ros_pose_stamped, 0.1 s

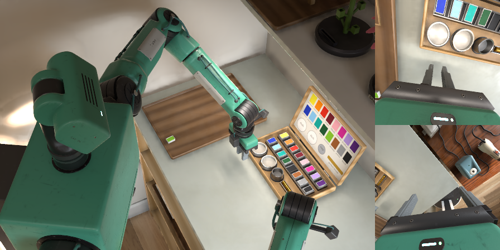R 541 51 237, 0 0 -100, 0 -100 0, 110. L 405 488 59, 1 -1 -100, 57 -82 1, 22. Camera 400 -592 1509, -11 63 -77, 99 12 -4
right_pose: {position: {x: 0.5406, y: 0.0513, z: 0.2366}, orientation: {x: 1.000, y: 0.000, z: -0.001, w: 0.001}}
right_gripper: {position: 0.1100}
left_pose: {position: {x: 0.4046, y: 0.4881, z: 0.0585}, orientation: {x: 0.954, y: 0.301, z: 0.005, w: 0.005}}
left_gripper: {position: 0.0218}

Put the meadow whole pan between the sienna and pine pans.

right_pose: {position: {x: 0.5408, y: 0.0513, z: 0.2364}, orientation: {x: 1.000, y: 0.000, z: -0.002, w: 0.001}}
left_pose: {position: {x: 0.3445, y: 0.5059, z: 0.0574}, orientation: {x: 0.952, y: 0.305, z: 0.005, w: 0.006}}
